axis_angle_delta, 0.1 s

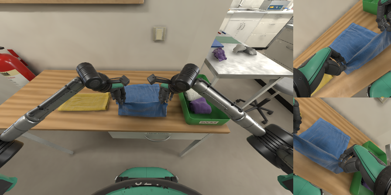R 438 -79 930, -16 11 -98, 99 6 -15, 0, tips 16 43 123, 22 59 126, 5 56 125, -12 51 121, -28 53 109. L 437 126 930, -17 -8 -98, -97 17 16, 2, tips 16 -39 124, 22 -56 126, 4 -57 125, -13 -50 122, -27 -52 109. Base. Head 0 43. Camera 126 0 1316, 66 0 -75, 0 -100 0

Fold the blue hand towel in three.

right position: 2.0 0.3 -0.8; rotation: 0.00 -0.95 0.31 3.2; thumb: 0.1 2.2 -1.0; index: -0.2 -1.7 -0.7; middle: 0.0 -0.6 -0.3; ring: 0.0 0.0 0.0; little: 0.0 0.0 0.0
left position: 1.5 0.2 -1.0; rotation: -0.17 -0.94 0.30 3.2; gripper: 0.0; thumb: 0.2 -2.7 -1.3; index: -0.3 1.7 -0.7; middle: 0.0 0.9 -0.4; ring: 0.0 0.0 0.0; little: 0.0 0.0 0.0
base: 0.0 0.0 0.0
